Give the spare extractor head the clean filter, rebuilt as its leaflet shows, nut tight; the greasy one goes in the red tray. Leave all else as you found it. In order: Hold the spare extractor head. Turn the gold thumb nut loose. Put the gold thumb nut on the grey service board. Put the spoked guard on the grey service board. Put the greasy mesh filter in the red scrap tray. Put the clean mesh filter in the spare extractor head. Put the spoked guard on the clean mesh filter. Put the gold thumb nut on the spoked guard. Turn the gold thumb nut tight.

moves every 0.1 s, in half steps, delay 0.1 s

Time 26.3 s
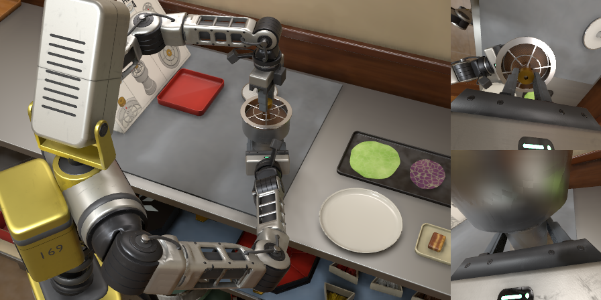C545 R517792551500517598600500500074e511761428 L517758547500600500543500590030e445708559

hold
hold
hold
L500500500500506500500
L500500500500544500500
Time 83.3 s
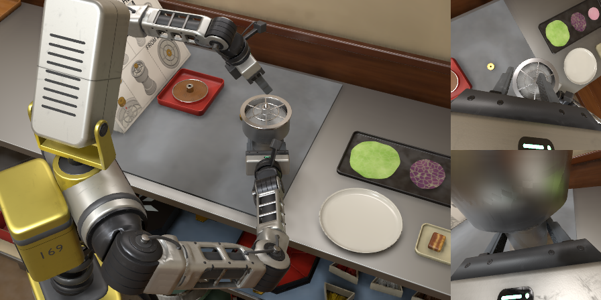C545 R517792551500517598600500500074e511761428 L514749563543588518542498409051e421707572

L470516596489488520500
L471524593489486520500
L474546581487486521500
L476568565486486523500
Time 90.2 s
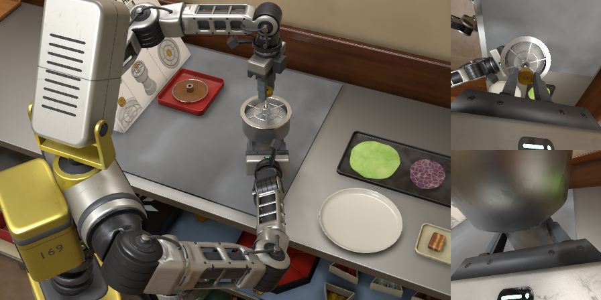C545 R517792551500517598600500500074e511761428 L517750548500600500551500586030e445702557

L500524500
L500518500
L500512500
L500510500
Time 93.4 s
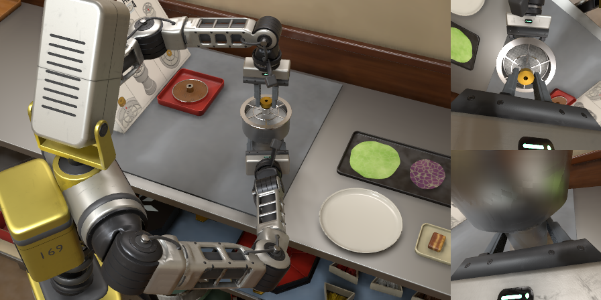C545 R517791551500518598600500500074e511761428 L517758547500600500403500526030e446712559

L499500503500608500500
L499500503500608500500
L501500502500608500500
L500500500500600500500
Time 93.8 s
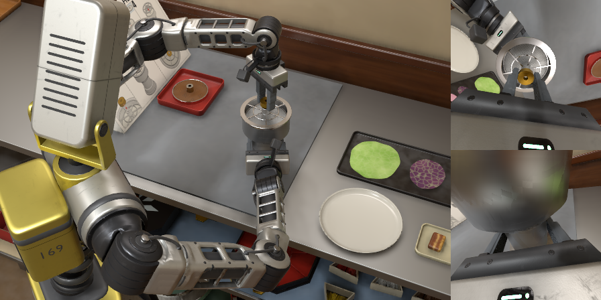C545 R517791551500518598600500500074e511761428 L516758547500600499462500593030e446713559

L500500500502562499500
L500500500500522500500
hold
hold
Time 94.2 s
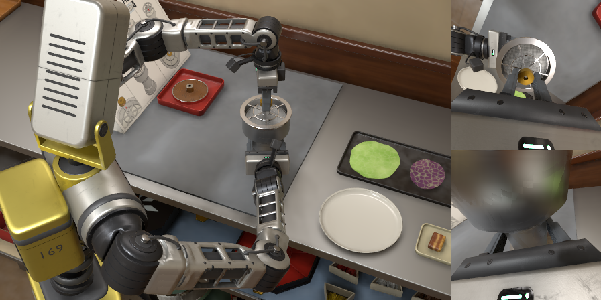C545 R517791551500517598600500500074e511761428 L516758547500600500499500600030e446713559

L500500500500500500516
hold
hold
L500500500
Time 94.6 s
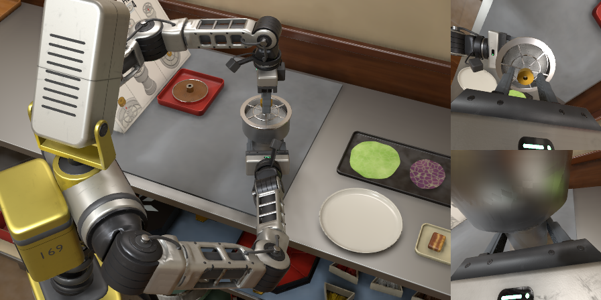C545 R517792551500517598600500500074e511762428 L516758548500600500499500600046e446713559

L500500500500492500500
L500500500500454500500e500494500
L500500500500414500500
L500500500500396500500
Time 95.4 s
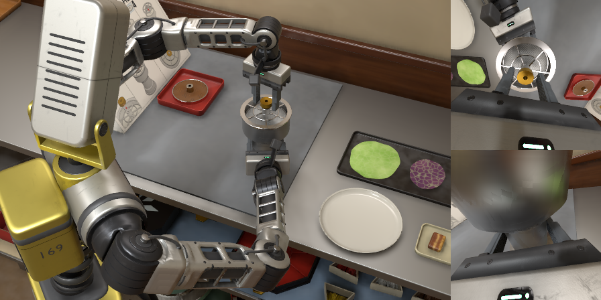C545 R517792551500517598600500500074e510761428 L516758548500600500413500548046e446712559

L500500500500392500500e497488499
L500500500500392500500
L500498500500392500500
L500500500500392500500
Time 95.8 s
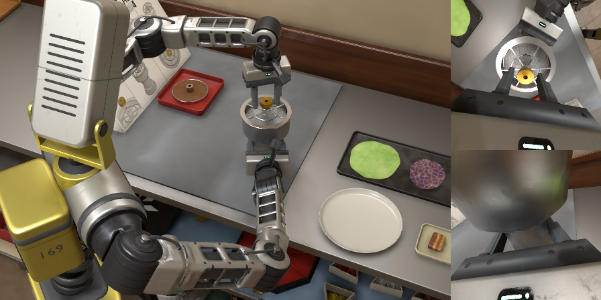C545 R517792551500517598600500500074e511762428 L516758548500600500405500469046e446710559

L500500500500394500500
L500500500500394500500
L500500500500392500500
L500500500500392500500
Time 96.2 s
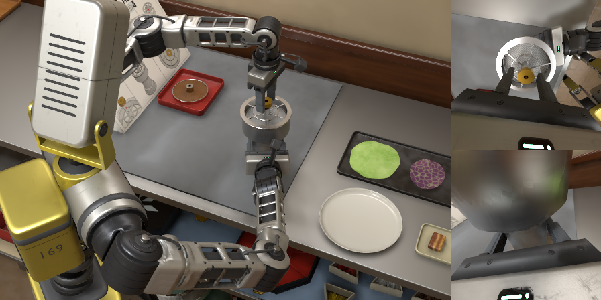C545 R517792551500517598600500500074e511761428 L516758548500600500468500405046e446710559

L500500500500392500500
L500500500500392500500
L500500500500392500500
L500500500500392500500
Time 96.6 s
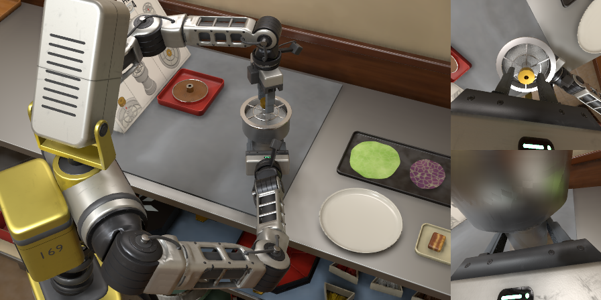C545 R517792551500517598600500500074e511762428 L516758548500600500538500408046e446709559

L500500500500392500500
L500500500500392500500
L500500500500392500500e499488498
L501500502500392500500
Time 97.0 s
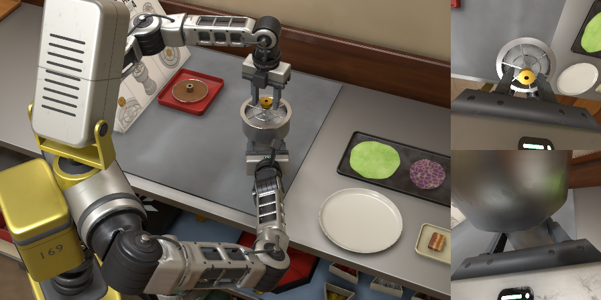C545 R517792551500517598600500500074e511761428 L516758547500600500594500465046e445709559

L500500500500394500500
L500502500500394500500
L500500500500392500500
L500500500500392500500
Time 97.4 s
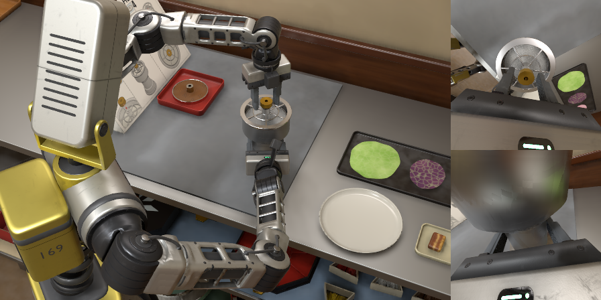C545 R517792551500517598600500500074e511761428 L516758548500600500584500554046e445706559

L500500500500400500500
L500500500498438501500
L502500499498478501500
hold
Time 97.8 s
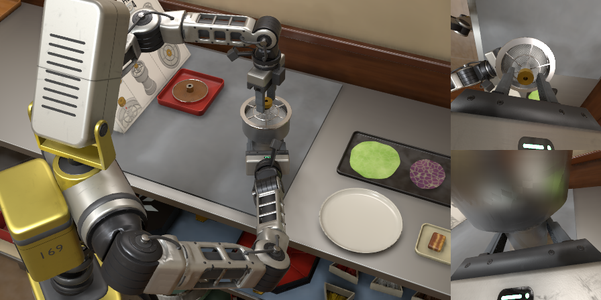C545 R517792551500517598600500500074e511761428 L516758548500600500550500587046e445706558

L500500500
L498500501500502500460
L500500500500500500460
L500500500500500500460
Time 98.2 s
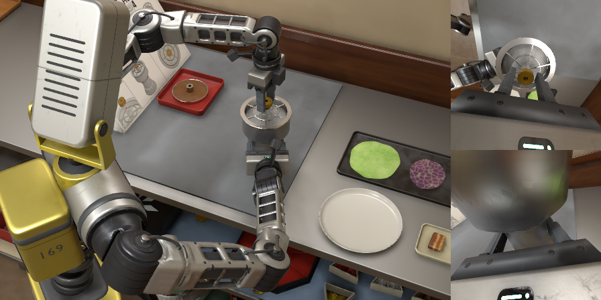C545 R517792551500517598600500500074e511761428 L516758548500600499549500587030e445706558

hold
L500500500500508500500
L500500500500546500500
L500500500500586500500
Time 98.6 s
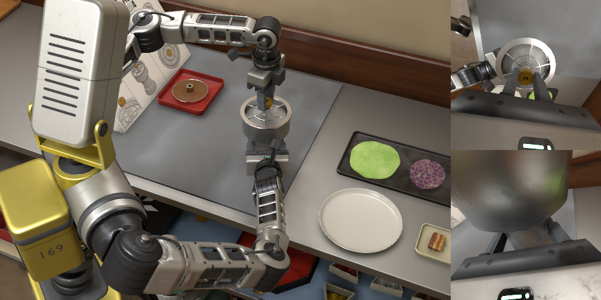C545 R517792551500517598600500500074e511761428 L516758548500600500562500578030e445706558

L500500500500604500500
L500500500500608500500
L500500500500608500500
L499500498500608500500
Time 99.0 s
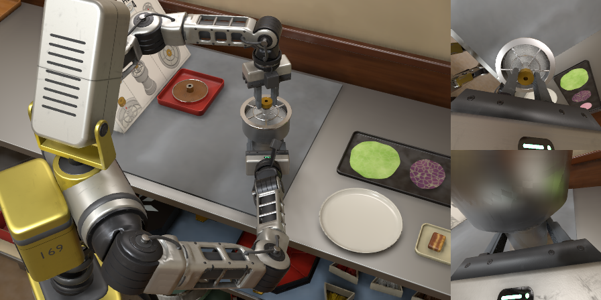C545 R517792551500517598600500500074e511762428 L517758548500600500600500509030e446708559

L499500498500608500500
L499500498500608500500e500500500
L497500499500608500500
L497500499500608500500
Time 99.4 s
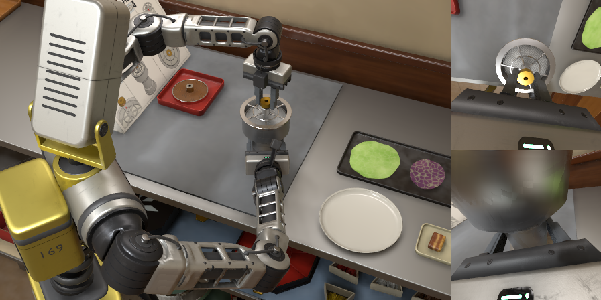C545 R517791551500517599600500500074e510762428 L517758548500600500575500434030e446708559

L498500501500608500500
L498500501500608500500
L498500501500608500500
L498500501500608500500
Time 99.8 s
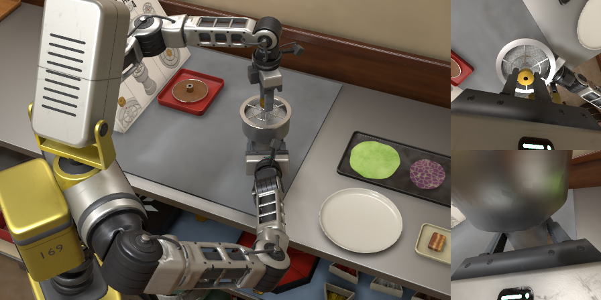C545 R517791551500517598600500500074e511761428 L517758547500600500512500401030e446709559

L498500501500608500500
L498500501500608500500
L496500502500608500500
L496500502500608500500
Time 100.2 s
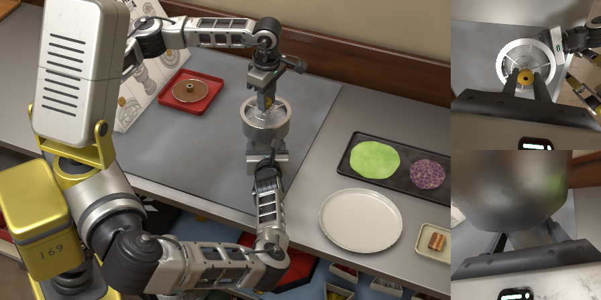C545 R517791551500517598600500500074e511761428 L517758547501600500428501431030e446711559

L499500503501608502500
L499500503501608502500
L499500503500608500500e498496501
L497500503500608500500
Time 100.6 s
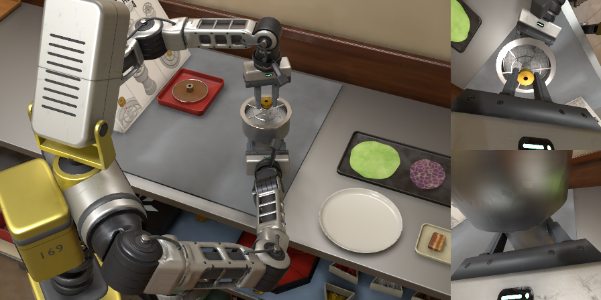C545 R517791551500517598600500500074e511761428 L517758547500600500400500506030e446711559

L499500503500608500500
L499500503501608502500
L499500503500608500500
L499500503500608500500
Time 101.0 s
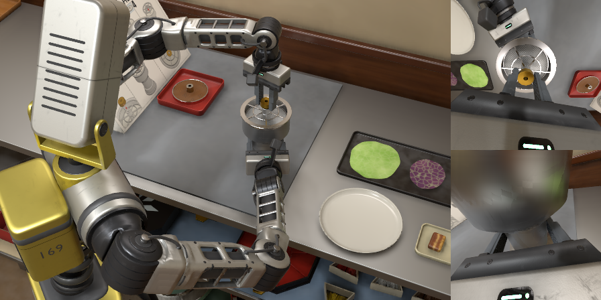C545 R517791551500517598600500500074e511761428 L516758547500600500429500571030e446712559

L501500502502608499500
L501500502502600499500
L501500502500562500500
L501500502500522500500
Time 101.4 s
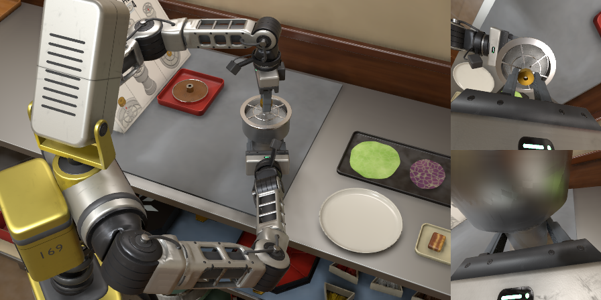C545 R517792551500517598600500500074e510761428 L516758547500600500496500600030e446713559

hold
hold
L501500502500500500516
hold
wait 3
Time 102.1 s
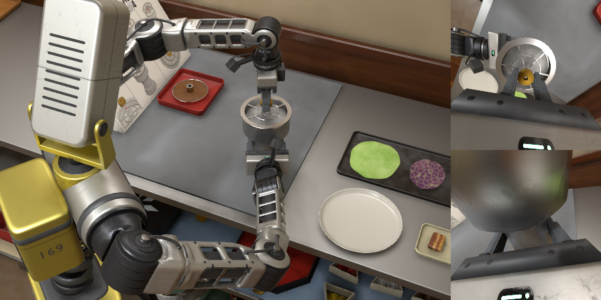C545 R517791551500518598600500500074e511761428 L516758548500600499501501600030e446713559

hold
hold
hold
L499500498500492500500
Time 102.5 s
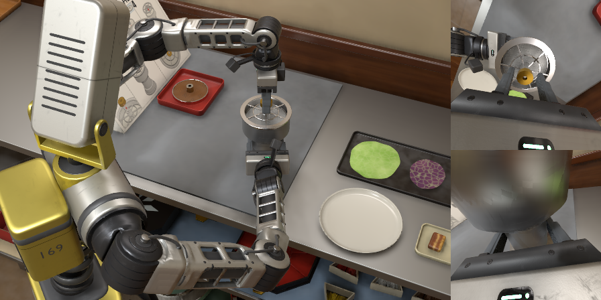C545 R517792551500517598600500500074e511761428 L516758548500600500501500600046e446713559

L499500498500454500500
L500500500500414500500
L500500500500396500500
L500500500500392500500
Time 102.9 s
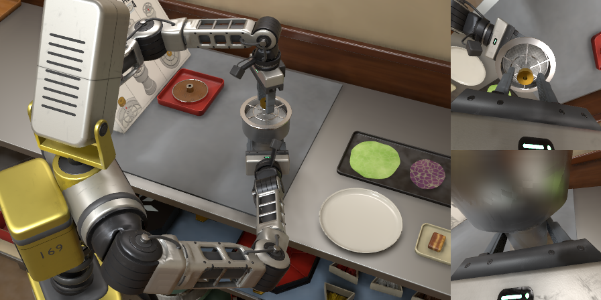C545 R517792551500517598600500500074e511761428 L516758548500600500458500591046e446713559

L500500500500392500500
L500500500500392500500e499488498
L500500500500392500500
L502498499500392500500
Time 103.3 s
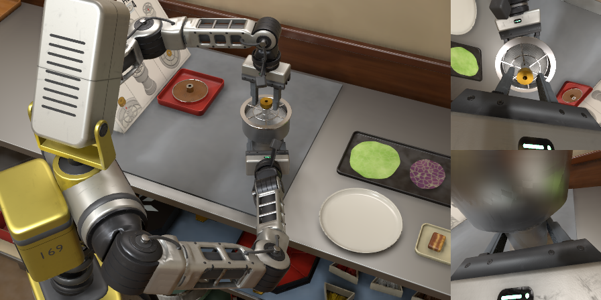C545 R517792551500517598600500500074e511762428 L516758548500600500402500521046e445711559

L502500499500392500500
L500500500500392500500
L500500500500394500500
L500500500500394500500
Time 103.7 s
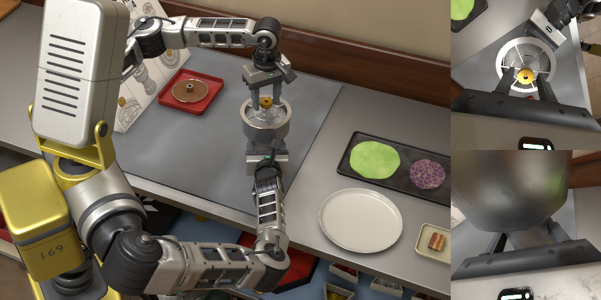C545 R517792551500517598600500500074e511762428 L516758548500600500413500451046e446711559

L500500500500392500500
L500500500500392500500
L500500500500392500500
L500500500500392500500
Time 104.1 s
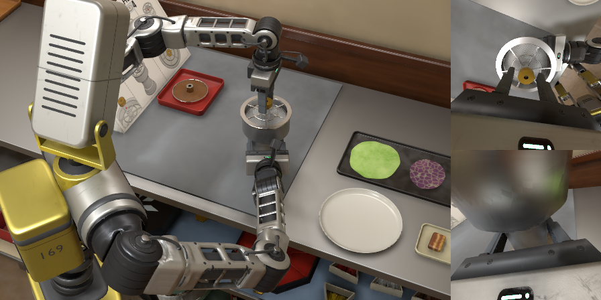C545 R517792551500517598600500500074e511762428 L516758548500600500476500403046e446710559

L500500500500392500500
L500500500500392500500
L500500500500392500500
L500500500500392500500e496486500
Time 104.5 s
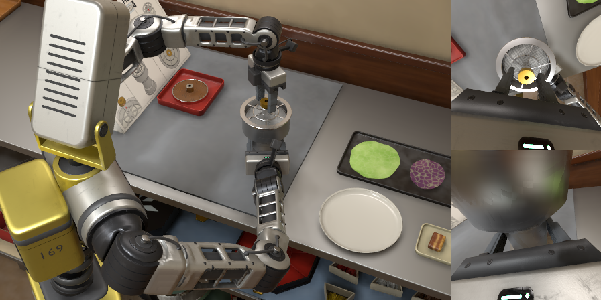C545 R517792551500517598600500500074e511762428 L516758548500600500564500423046e446709559

L500500500500392500500
L500500500500392500500
L500502500500394500500
L501500502500394500500
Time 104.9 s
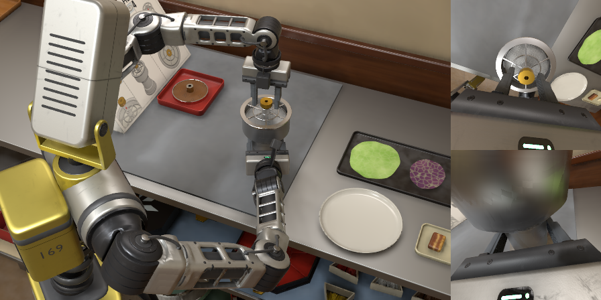C545 R517792551500517598600500500074e511761428 L516758547500600500599500484046e445707559

L500500500500392500500
L500500500501392502500
L500500500501392502500
L500500500500400500500
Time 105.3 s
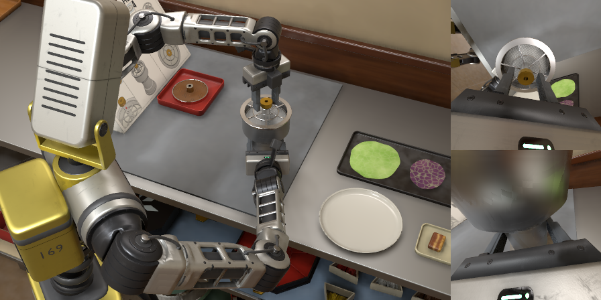C545 R517792551500517598600500500074e511761428 L516758548500600500572500569046e445706558

L500500500499438498500
L500500500500478500500
hold
hold
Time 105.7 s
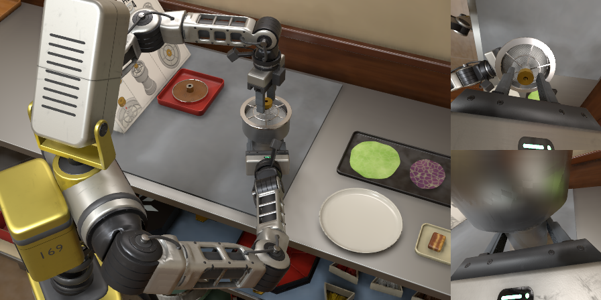C545 R517792551500517598600500500074e511761428 L516758548500600500550500587046e445706558

L500500500500502500460
L500500500500500500460
L500500500500500500460
L500500500500500500490
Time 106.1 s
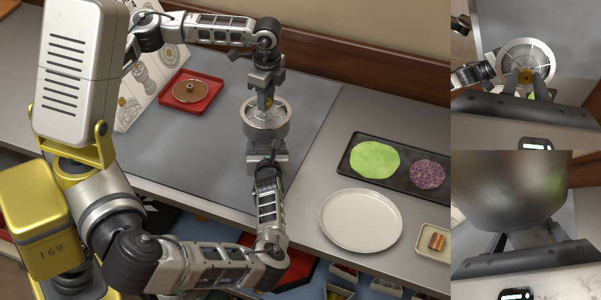C545 R517792551500517598600500500074e511761428 L516758548500600500550500586030e445706558

L500500500500508500490
L500500500500546500490
L500500500500586500500
L500500500500604500500
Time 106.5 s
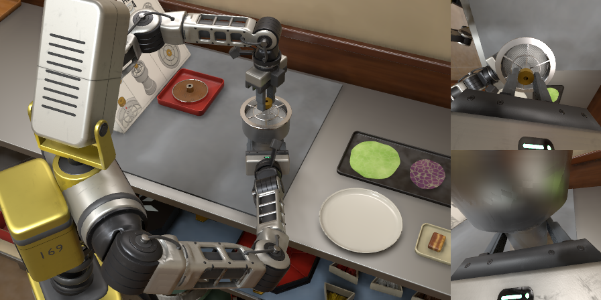C545 R517792551500517598600500500074e511762428 L517758548500600500576500565030e445706558

L500500500500608500500
L500500500500608500500
L500500500500608500500
L498500501500608500500
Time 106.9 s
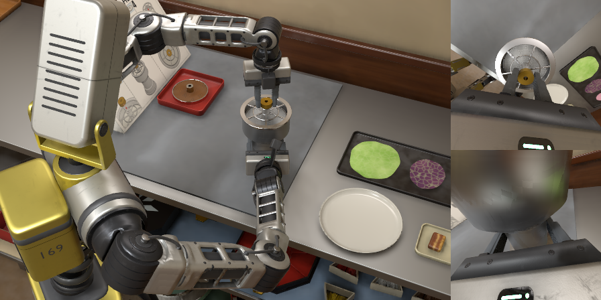C545 R517792551500517598600500500074e510762428 L517758548500600500600500498030e445708559

L497500499500608500500
L497500499500608500500
L498500501501608502500
L498500501501608502500
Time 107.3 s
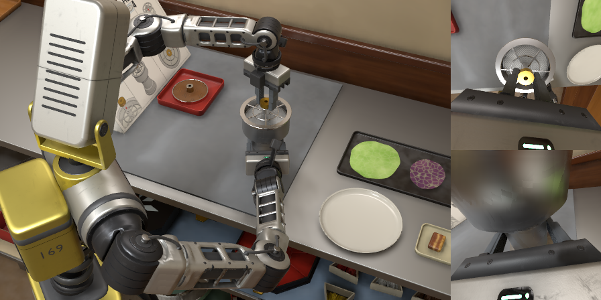C545 R517791551500517598600500500074e510762428 L517758548500600500567500425030e445709559

L498500501500608500500
L498500501500608500500e500498500
L498500501501608502500
L498500501501608502500
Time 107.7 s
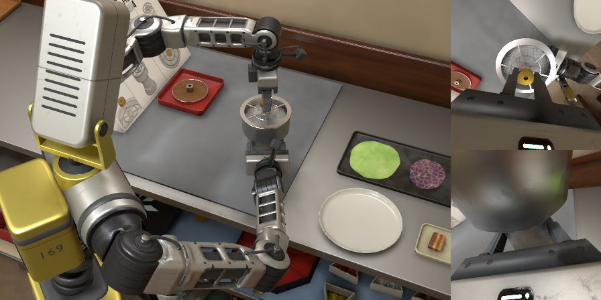C545 R517791551500517598600500500074e511762428 L517758547500600500480500402030e446710559

L496500502500608500500
L496500502500608500500
L498500501500608500500
L499500503501608502500
